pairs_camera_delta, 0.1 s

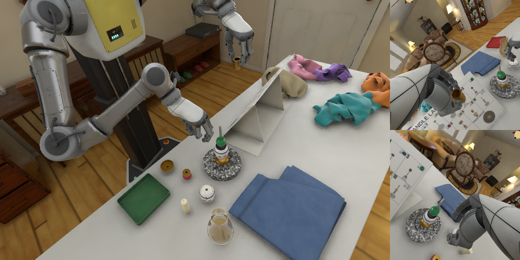R 10 14 678, 12 70 70, 85 29 -44, 38, tips 14 25 134, 25 78 135, 7 79 135, -11 43 71. L 154 -254 722, 13 70 70, -66 -47 59, 20, tips 16 -33 133, 25 -71 135, 7 -68 135, -11 -47 60. Camera 1492, -12 -70 -70

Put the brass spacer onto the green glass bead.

R: position x=-36 y=+36 z=+14 rotation rx=+0.0 ry=+0.0 rz=+0.1 grip=-1 thumb thumb_x=+0 thumb_y=-2 thumb_z=+0 index index_x=+0 index_y=+1 index_z=+0 middle middle_x=+0 middle_y=-1 middle_z=+0 ring ring_x=+0 ring_y=+0 ring_z=+1 | L: position x=+0 y=+0 z=+0 grip=-15 thumb thumb_x=-7 thumb_y=-19 thumb_z=-7 index index_x=-2 index_y=+12 index_z=-4 middle middle_x=+0 middle_y=+5 middle_z=-1 ring ring_x=+0 ring_y=+0 ring_z=+0
